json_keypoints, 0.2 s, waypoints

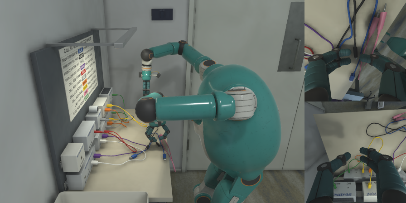R 402 -326 192, 4 0 -100, -1 100 0, 21, tips 0 -19 145, 12 19 147, -12 19 147. L 334 -47 29, -1 5 -100, -95 -32 0, 17, tips 0 18 129, 12 -17 130, -12 -17 130. Base. Camera 339 1010 682, 2 -93 -38, -100 -2 -1
{"right": {"points": [397.5, -325.3, 312.4, 402.1, -346.1, 192.6, 401.6, -305.3, 192.4], "thumb": [0.0, -19.3, 145.0], "index": [11.5, 18.7, 146.9], "middle": [-11.5, 18.6, 146.8]}, "left": {"points": [335.3, -52.9, 149.1, 315.9, -53.1, 29.2, 351.3, -41.0, 29.3], "thumb": [0.0, 17.9, 129.3], "index": [11.5, -16.5, 130.3], "middle": [-11.5, -16.6, 130.2]}, "base": [0.0, 0.0, 0.000]}

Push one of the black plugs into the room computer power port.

{"right": {"points": [396.7, -326.3, 312.3, 402.0, -345.6, 192.3, 401.4, -305.1, 192.6], "thumb": [0.0, -19.2, 145.0], "index": [11.5, 18.8, 146.8], "middle": [-11.5, 18.2, 146.7]}, "left": {"points": [338.0, -50.0, 130.2, 318.8, -49.9, 10.3, 354.5, -40.4, 10.3], "thumb": [0.0, 17.2, 128.6], "index": [11.5, -17.0, 130.8], "middle": [-11.5, -16.2, 130.6]}, "base": [0.1, -0.1, 0.000]}
